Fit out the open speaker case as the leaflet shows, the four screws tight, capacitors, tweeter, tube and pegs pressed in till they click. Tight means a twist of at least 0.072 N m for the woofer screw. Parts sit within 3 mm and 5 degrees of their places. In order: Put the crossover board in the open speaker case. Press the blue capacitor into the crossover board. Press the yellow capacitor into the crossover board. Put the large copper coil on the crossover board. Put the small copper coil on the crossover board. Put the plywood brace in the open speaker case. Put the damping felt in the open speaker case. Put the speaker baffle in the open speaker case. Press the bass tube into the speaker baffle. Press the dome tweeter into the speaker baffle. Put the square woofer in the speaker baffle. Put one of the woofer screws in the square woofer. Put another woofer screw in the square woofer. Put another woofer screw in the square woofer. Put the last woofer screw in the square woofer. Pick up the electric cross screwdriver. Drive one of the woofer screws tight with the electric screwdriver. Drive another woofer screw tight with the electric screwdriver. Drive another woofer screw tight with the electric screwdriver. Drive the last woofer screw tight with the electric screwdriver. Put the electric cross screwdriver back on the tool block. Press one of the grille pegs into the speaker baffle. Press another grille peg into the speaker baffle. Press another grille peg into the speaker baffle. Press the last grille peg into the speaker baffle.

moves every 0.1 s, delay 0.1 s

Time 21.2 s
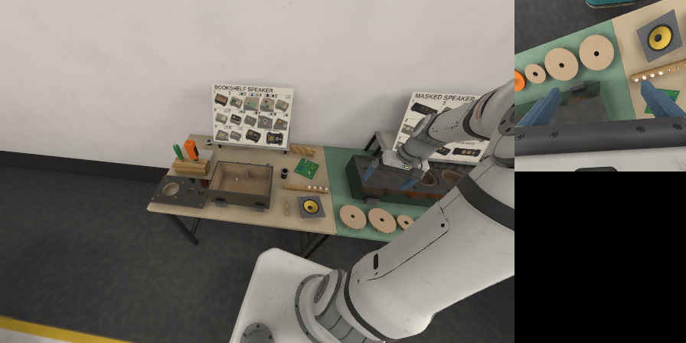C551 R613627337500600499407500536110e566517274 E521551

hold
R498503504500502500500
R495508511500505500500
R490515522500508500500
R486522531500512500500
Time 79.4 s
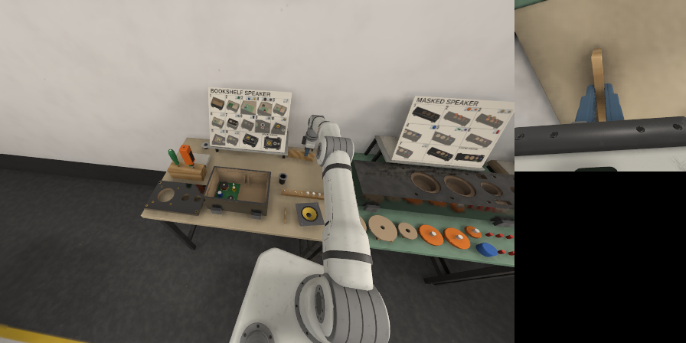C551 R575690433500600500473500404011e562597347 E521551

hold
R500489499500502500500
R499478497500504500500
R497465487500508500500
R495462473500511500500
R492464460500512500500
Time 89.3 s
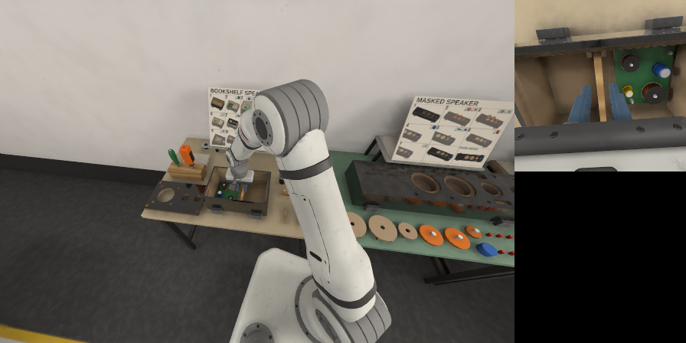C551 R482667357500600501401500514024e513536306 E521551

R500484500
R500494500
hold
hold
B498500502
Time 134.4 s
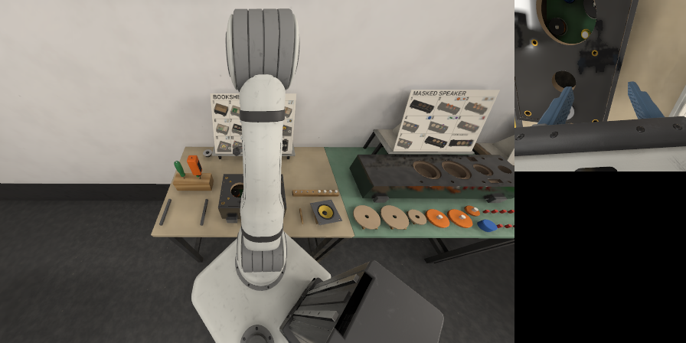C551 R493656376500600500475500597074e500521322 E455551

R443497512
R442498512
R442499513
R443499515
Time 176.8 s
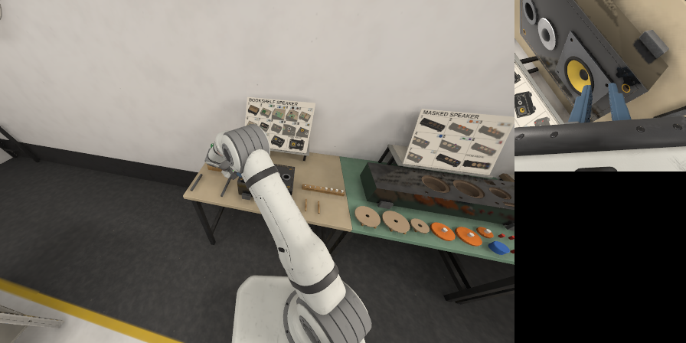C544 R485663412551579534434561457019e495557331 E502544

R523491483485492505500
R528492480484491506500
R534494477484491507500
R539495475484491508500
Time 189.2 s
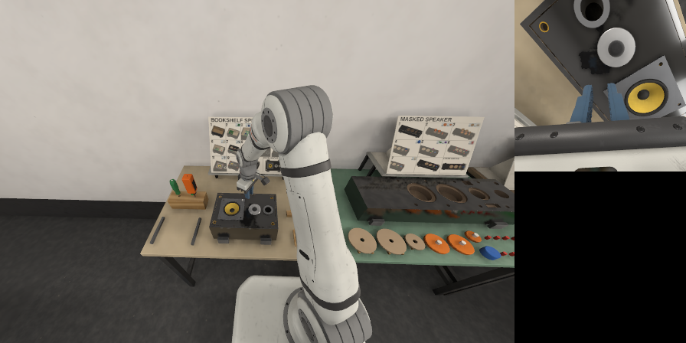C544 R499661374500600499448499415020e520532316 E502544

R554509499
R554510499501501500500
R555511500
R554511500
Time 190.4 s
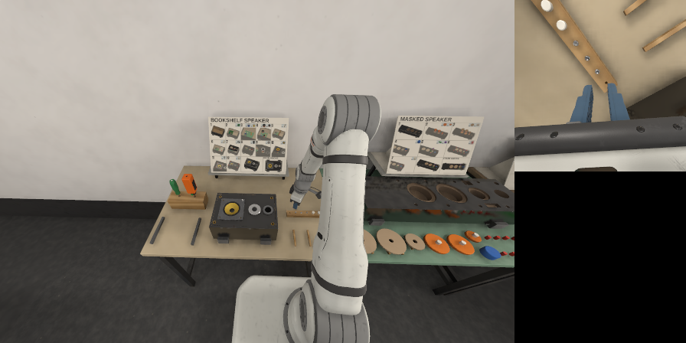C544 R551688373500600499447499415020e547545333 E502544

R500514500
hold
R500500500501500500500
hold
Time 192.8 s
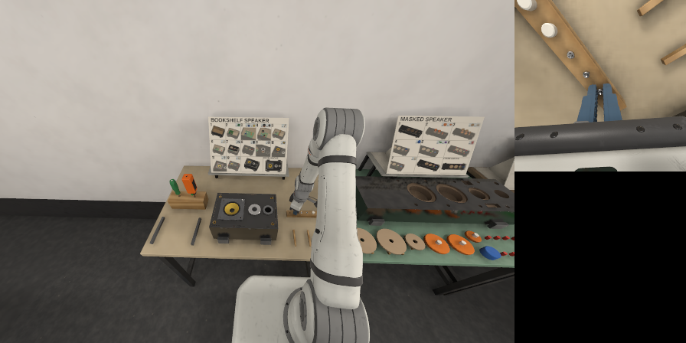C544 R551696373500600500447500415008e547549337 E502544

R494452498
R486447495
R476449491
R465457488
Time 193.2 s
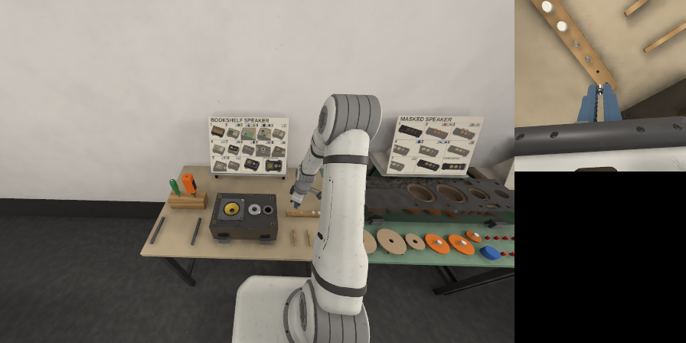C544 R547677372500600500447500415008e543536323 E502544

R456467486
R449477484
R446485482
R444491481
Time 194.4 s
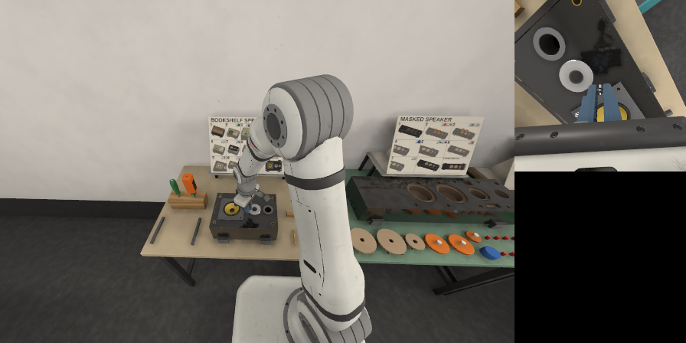C544 R486661352501600500447501415008e513527304 E502544

R486513497
R496510499
hold
hold
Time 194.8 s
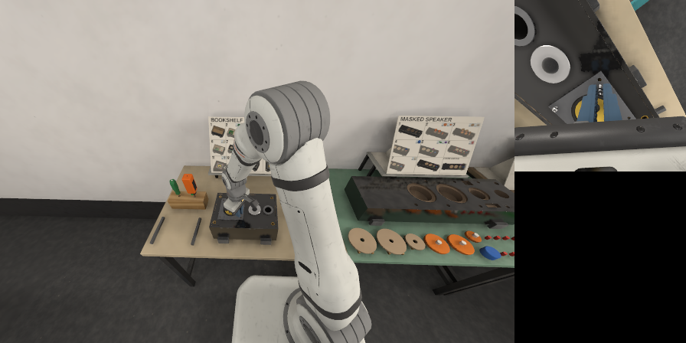C544 R481665350500600500447500415008e510529306 E502544

hold
hold
R502505500
R504510499
R504512499
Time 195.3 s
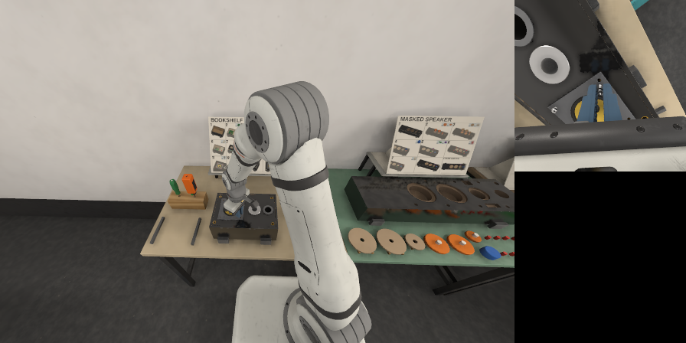C544 R481666350500600500447500415008e509530307 E502544

R502509500
R500505500
hold
hold
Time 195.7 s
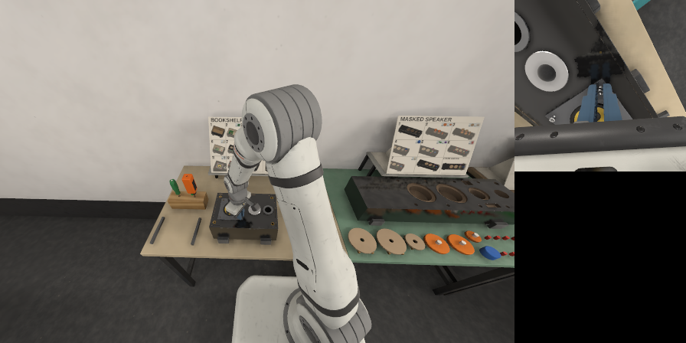C544 R482669350500600500447500415008e509531309 E502544

R500500500
hold
R500502500
R500504500
R500504500500500499512
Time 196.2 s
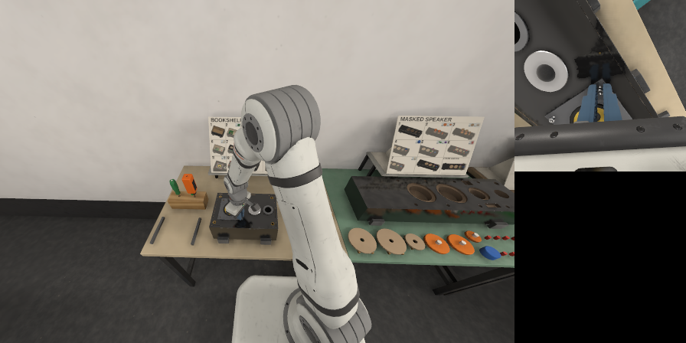C544 R482670350500600500447500415008e508532309 E502544

R500502500
hold
hold
hold
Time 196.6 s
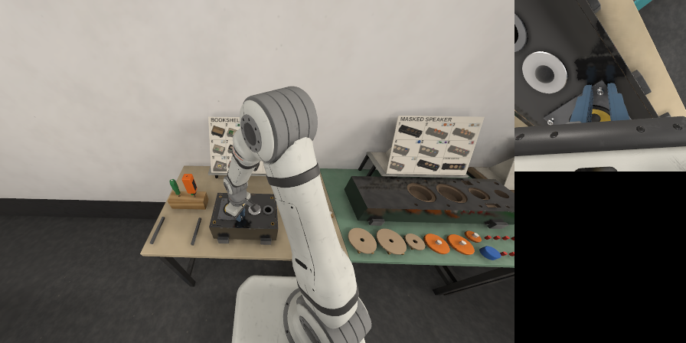C544 R482671350501600500447501415020e508532310 E502544

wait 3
R500490500
R502480500
R509475502
R519480505
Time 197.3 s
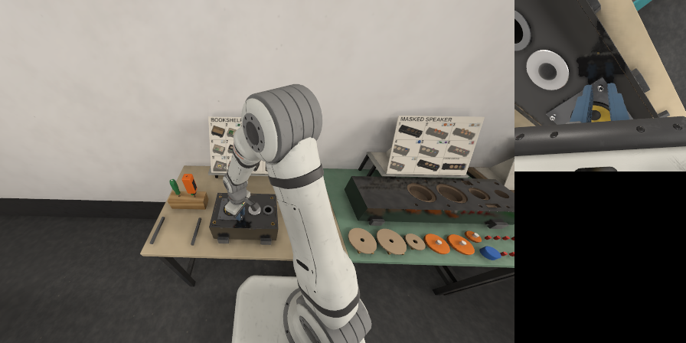C544 R482666350501600500447501415020e511529306 E502544

R534489511
R547498515
R555506516500500500500
R556510516
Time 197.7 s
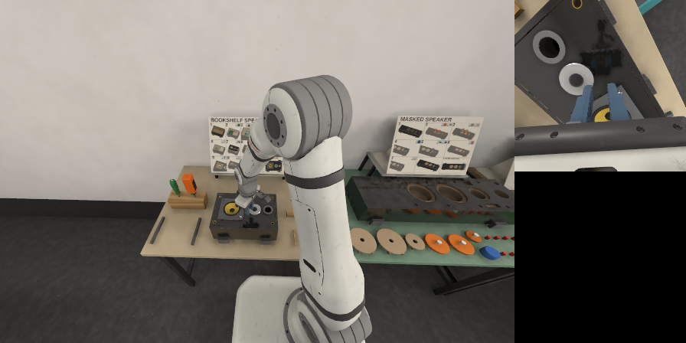C544 R497662355501600500447500415020e520527307 E502544

R555513516
R555514517
R556514517
R556514517
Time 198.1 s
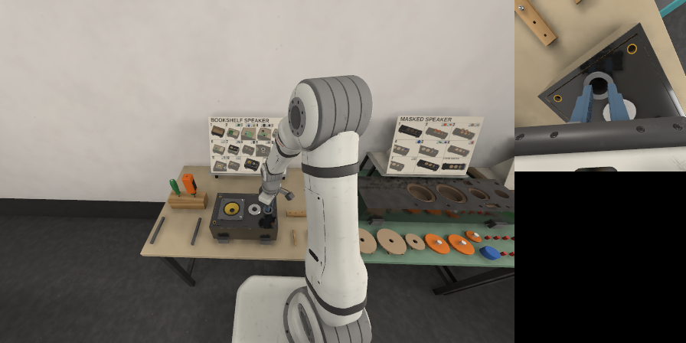C544 R519667361500600500447500415020e530530314 E502544

R555514516
R555516517
R554519516
R551524516
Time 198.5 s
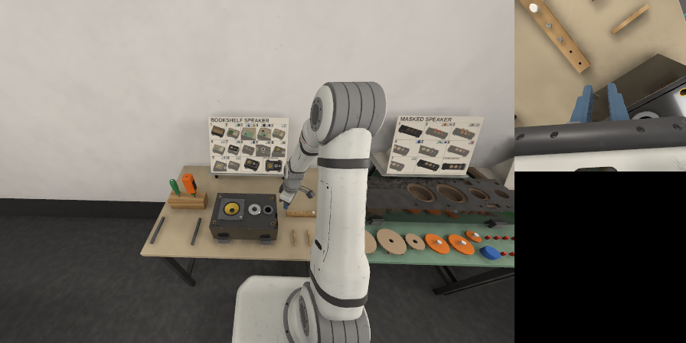C544 R541673368500600500447500415020e542535322 E502544

R544531514
R536537511
R522535507
R510528503
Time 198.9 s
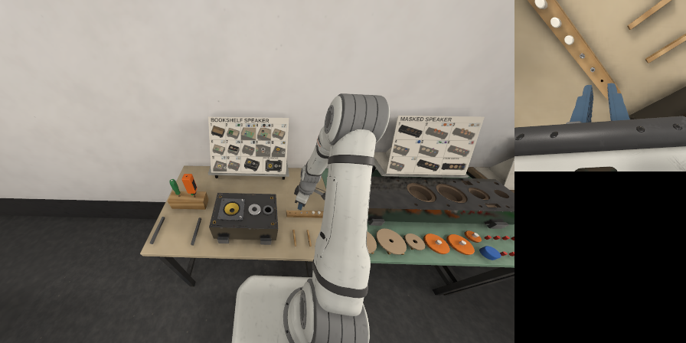C544 R557686373500600500447500415020e551545332 E502544

R501516501
R500506500
hold
hold
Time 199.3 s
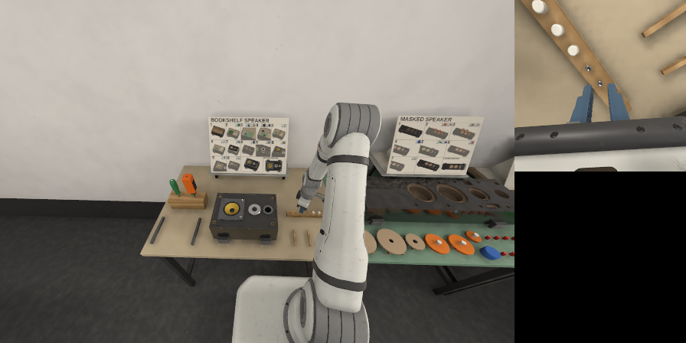C544 R559692373500600500447500415020e552548335 E502544

hold
R499508500
R499515500
R499517500
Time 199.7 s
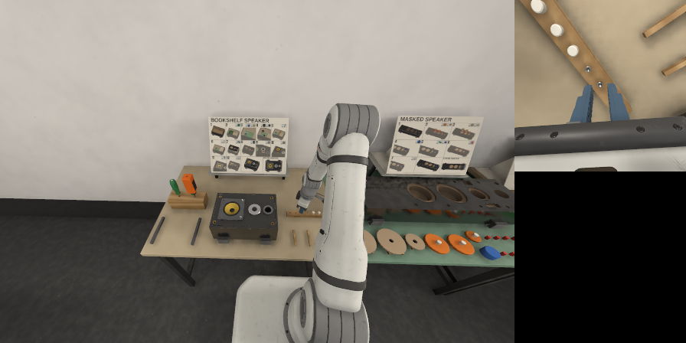C544 R558695373500600500447500415020e552550337 E502544

R500514501
R500508500
hold
hold
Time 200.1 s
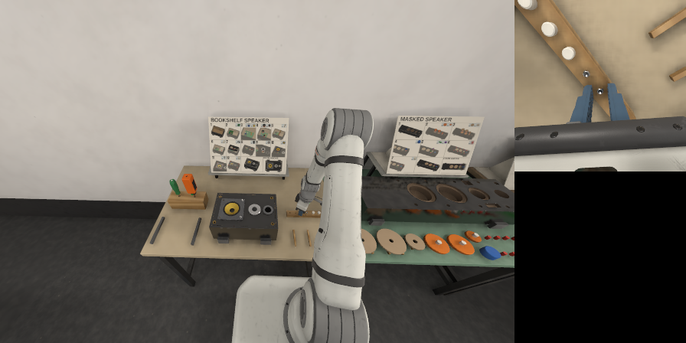C544 R558698373500600500447500415020e552553339 E502544

R500499499500500501480
hold
R500500500500500500500
hold
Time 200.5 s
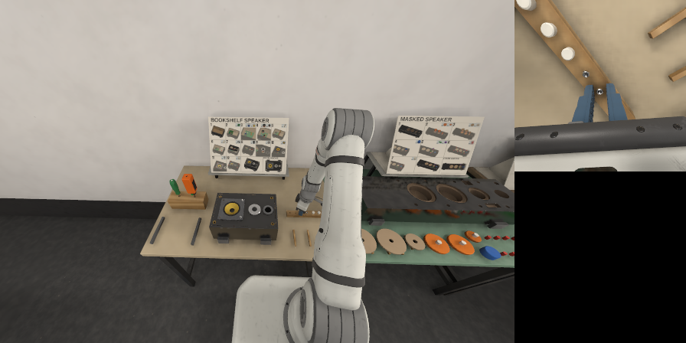C544 R558698373500600500447500415008e553553339 E502544

hold
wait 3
R500490500
R500478500
R499463499
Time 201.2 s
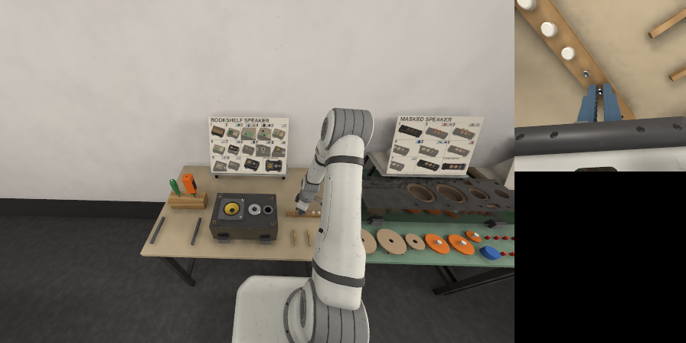C544 R558696373500600500447500415008e552550336 E502544

R498453499
R493446499
R486446497
R474455494
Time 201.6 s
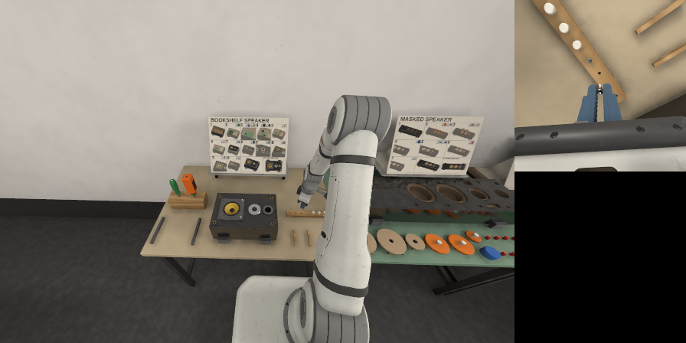C544 R556677373500600500447500415008e548536323 E502544

R463466492
R453481490
R447490488
R444496488
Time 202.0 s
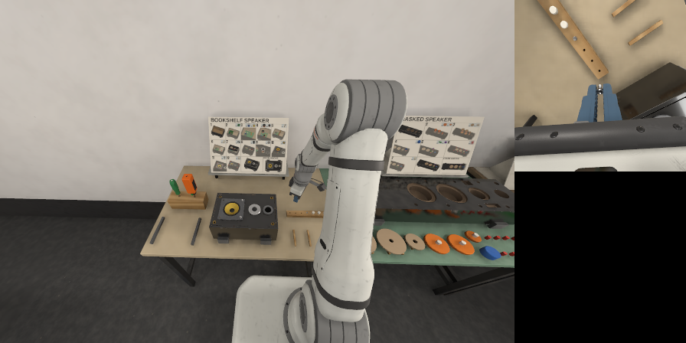C544 R541665370501600500447501415008e538530315 E502544

R443496488
R442497488
R442497487
R443496488
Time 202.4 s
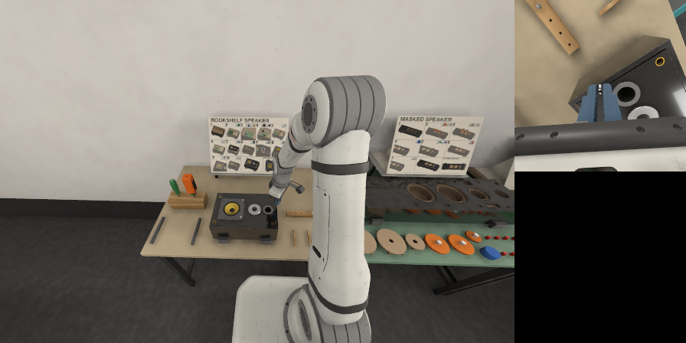C544 R518663365501600500447501415008e527528311 E502544

R443496488
R443496488
R443497488
R443496488
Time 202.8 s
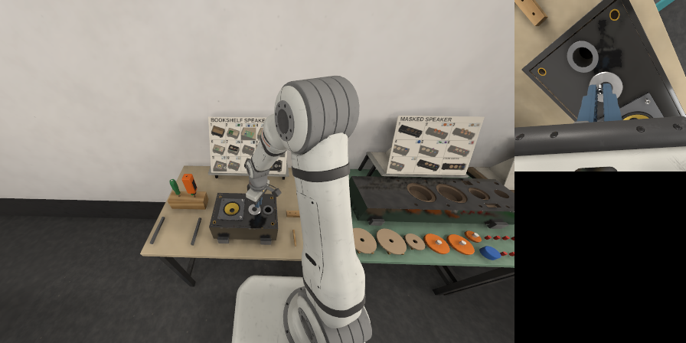C544 R496662360501600500447501415008e517528308 E502544

R442496488
R442496488
R444498488
R449501489
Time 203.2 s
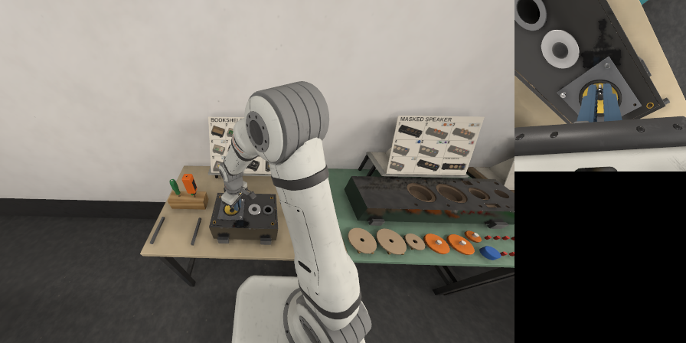C544 R473660355501600500447501415008e506530305 E502544

R456505491500500502500
R471511495
R486514498
R497511499
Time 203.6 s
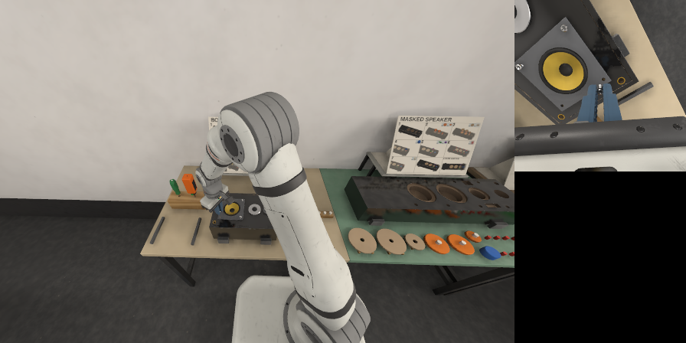C544 R458663352500600500447500415008e499534306 E502544

hold
hold
hold
hold
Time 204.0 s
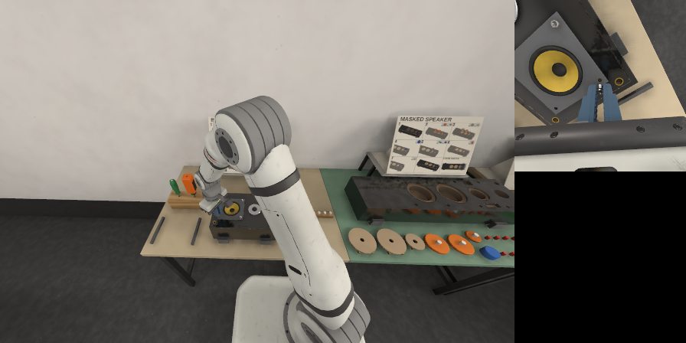C544 R457665351500600500447500415008e498535307 E502544

R502504499499500500500
R503509498498500500500
R503511499
R501509500
R500505499
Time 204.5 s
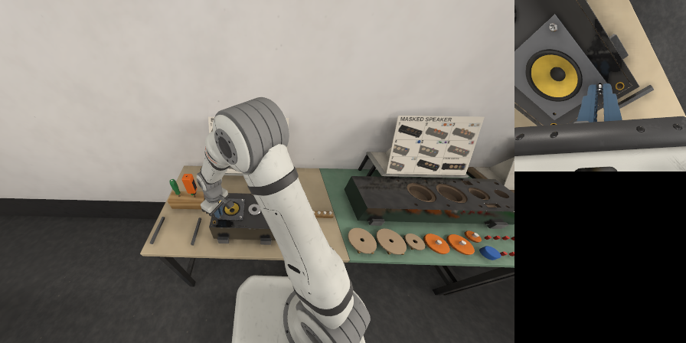C544 R458668351500600498447499415008e497536309 E502544

R500502499
hold
hold
R500503500
R500505500500500500512
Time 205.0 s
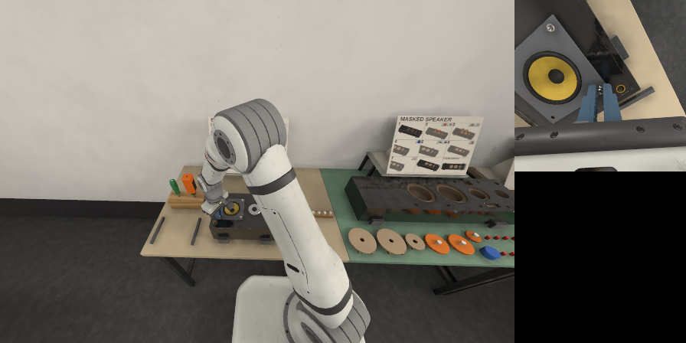C544 R458669351500600499447499415008e497537309 E502544

hold
hold
hold
hold
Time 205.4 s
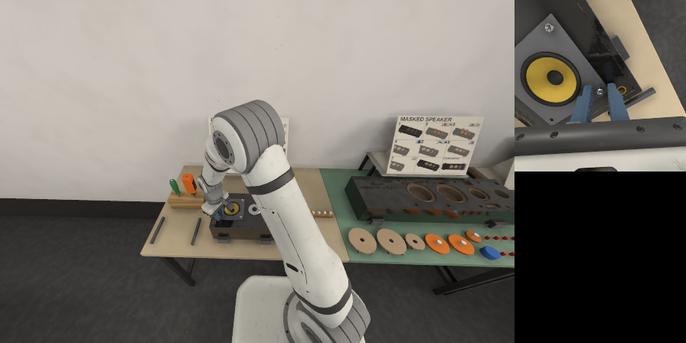C544 R458671351500600499447499415020e496537309 E502544

hold
R500490500
R502481500
R509475502
R519478504
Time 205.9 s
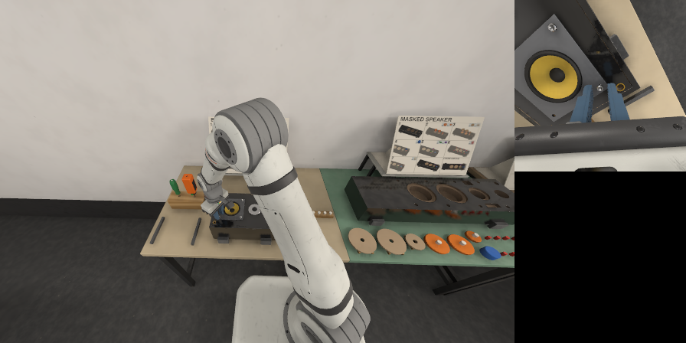C544 R459666351500600499447499415020e499534307 E502544

R534484507
R547491510
R555499511
R556503512
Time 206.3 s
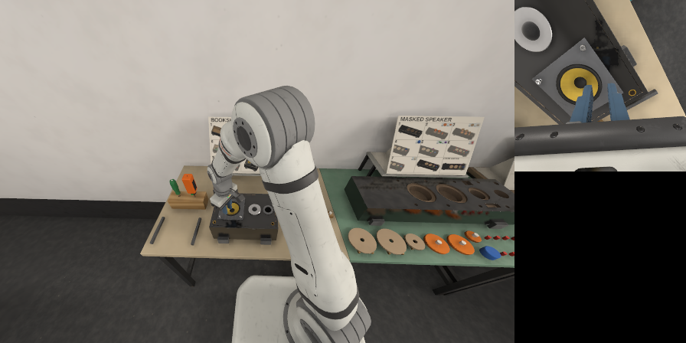C544 R473660354499600499447498415020e510529306 E502544

R556506511
R556506511
R557507511
R557507512501500499500
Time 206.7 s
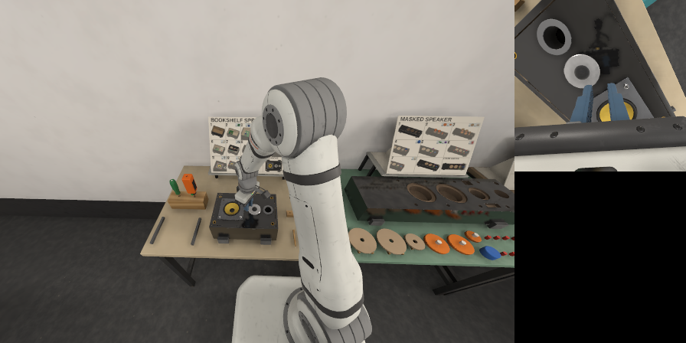C544 R496662359499600498447498415020e520528309 E502544

R556507512
R556507511
R556506512
R557507512
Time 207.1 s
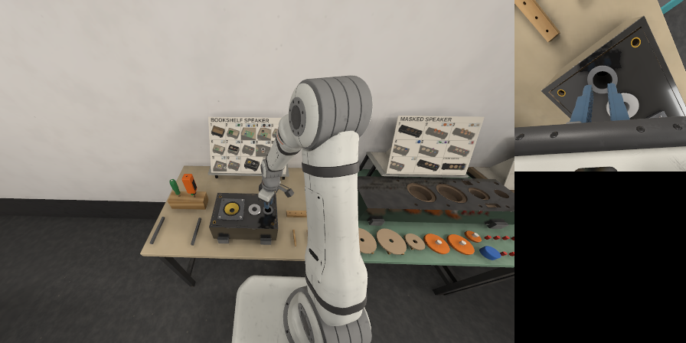C544 R518665363499600499447499415020e530529313 E502544

R557507512
R557508512
R556509512
R555513511
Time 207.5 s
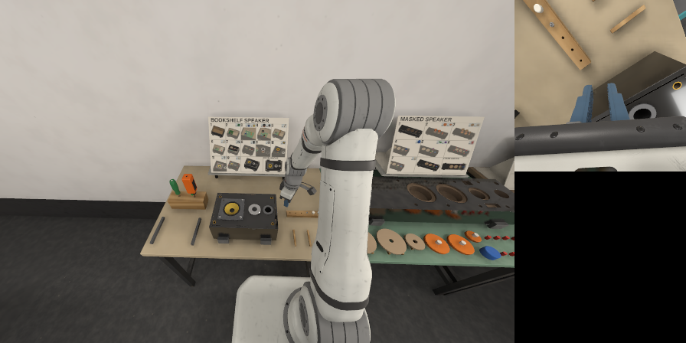C544 R541668368499600499447498415020e542532318 E502544

R552520511501500499500
R547529510
R537538509
R526543506
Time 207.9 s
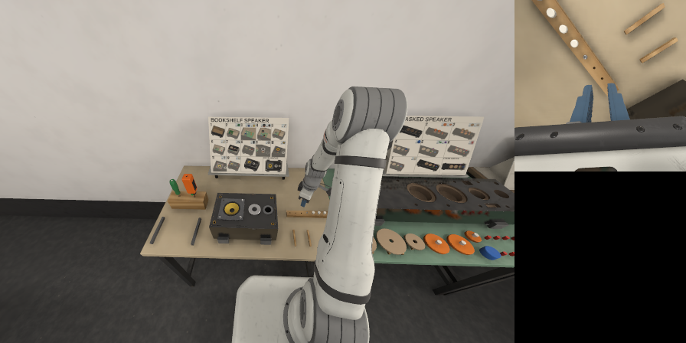C544 R561677372499600500447499415020e553540327 E502544

R514539503
R505529502
R501515501
hold
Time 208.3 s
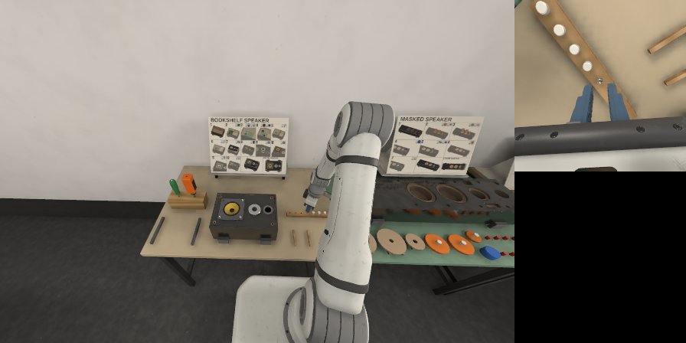C544 R566691373499600500447499415020e557548334 E502544

R500500500
R499500499500500499500
hold
R500500500
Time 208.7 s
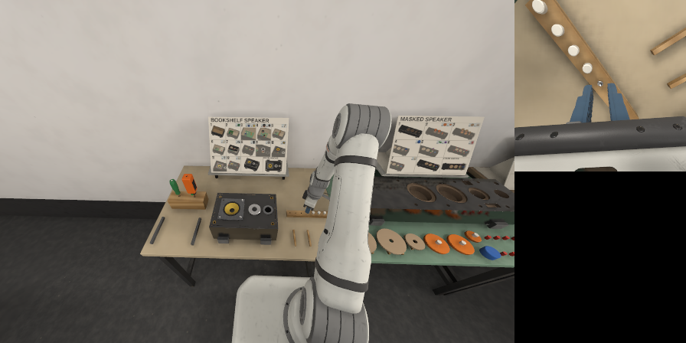C544 R566692373500600500447500415020e557548334 E502544

hold
R500504500
R500511500
R500516500
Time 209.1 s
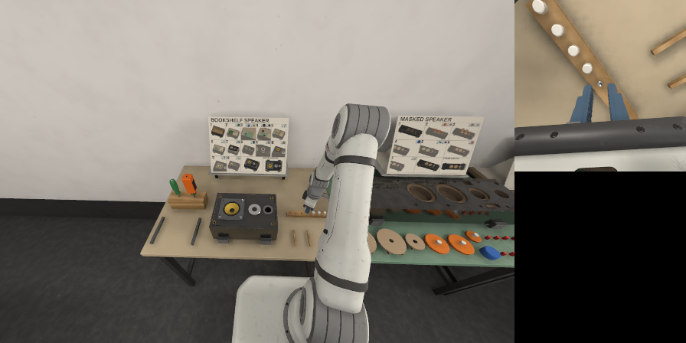C544 R566693373500600500447500415020e557550336 E502544

R500516500
R500511500
hold
hold
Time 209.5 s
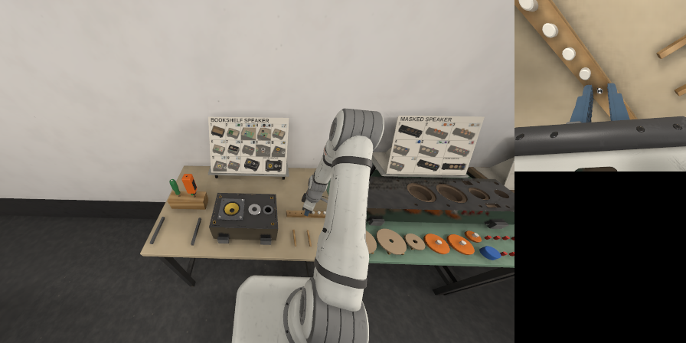C544 R566698373500600499447500415020e558553338 E502544

hold
R500500500500500500480
hold
hold
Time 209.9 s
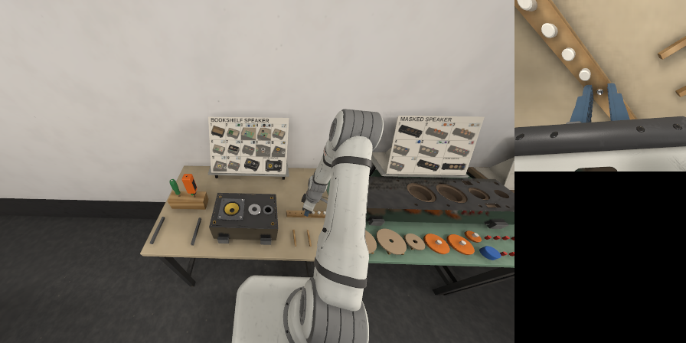C544 R566698373500600500447500415013e558553338 E502544

hold
hold
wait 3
R500490500
R499478500
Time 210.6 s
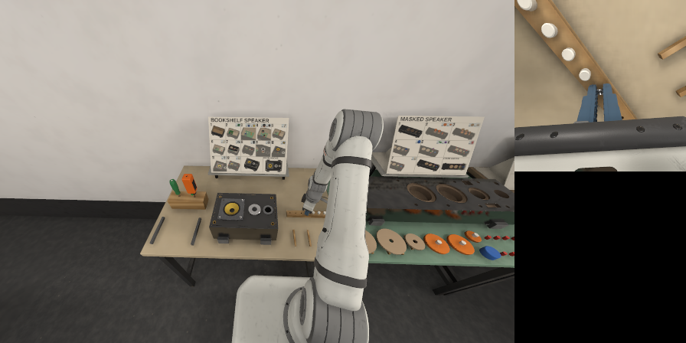C544 R566697373500600499447500415008e558552338 E502544

R498462500
R494453499
R486448500
R476450500
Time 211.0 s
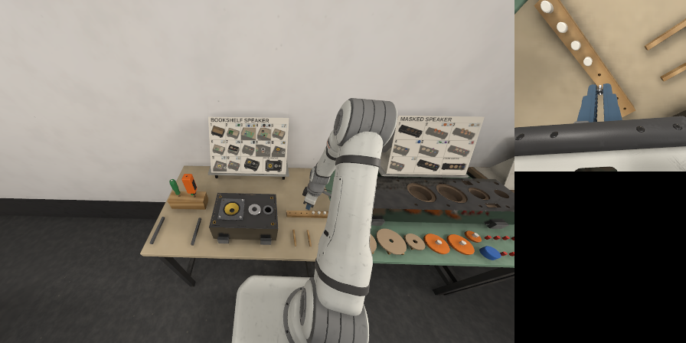C544 R563680373500600500447500415008e553540327 E502544

R464458500
R455467500
R447478501
R444486501500500501500
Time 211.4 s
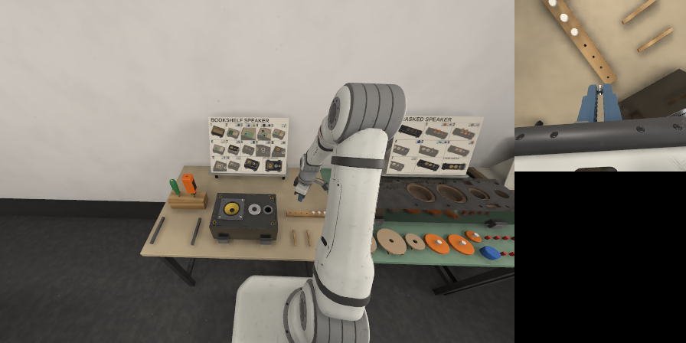C544 R547666373501600500447500415008e543532318 E502544

R442493501
R442495501
R441496501
R442496501
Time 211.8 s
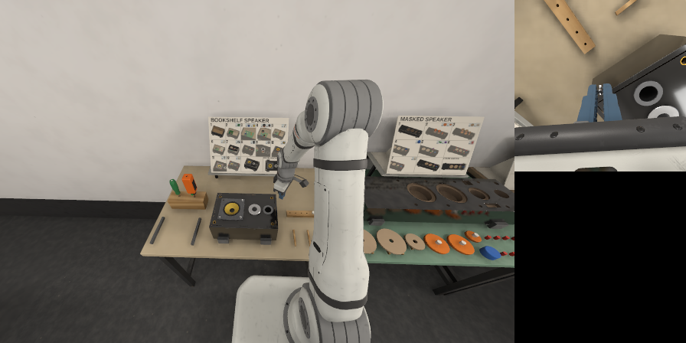C544 R524663374501600500447500415008e531531317 E502544

R442497501
R442497502
R441496501
R441496501
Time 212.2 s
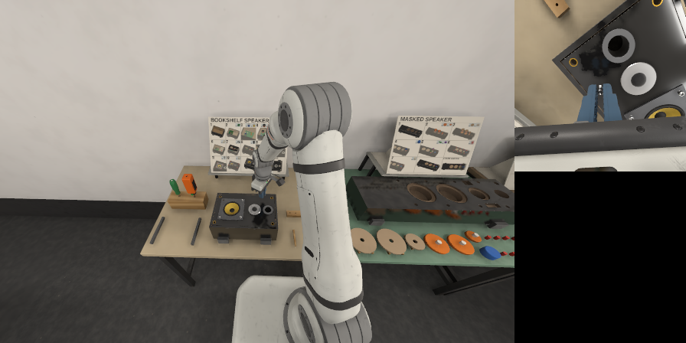C544 R500662374501600500447500415008e520533316 E502544

R442496500
R442497501
R442497501
R443499501
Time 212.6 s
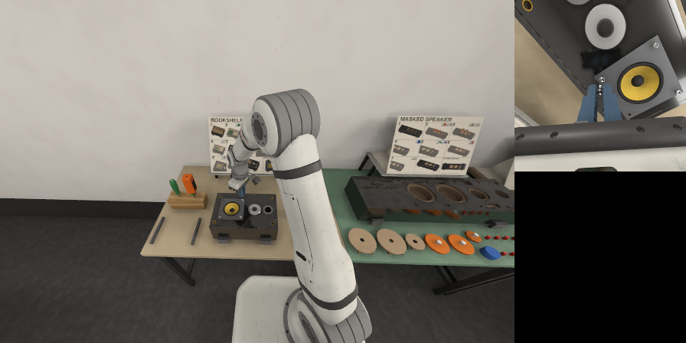C544 R477661375501600500447500415008e509536316 E502544

R449502501
R457505500
R473510500
R487512500
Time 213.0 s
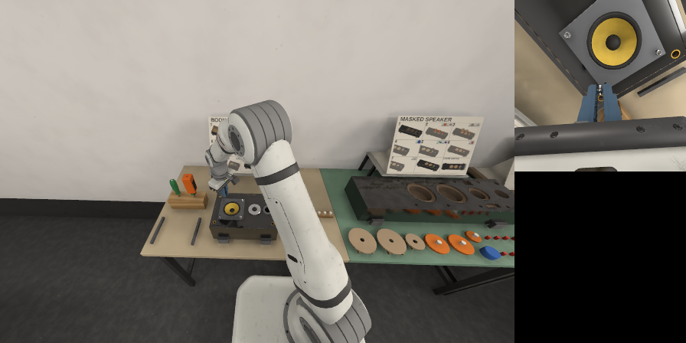C544 R460663375501600500447500415008e499542318 E502544

R497509501
hold
hold
hold
R501505499
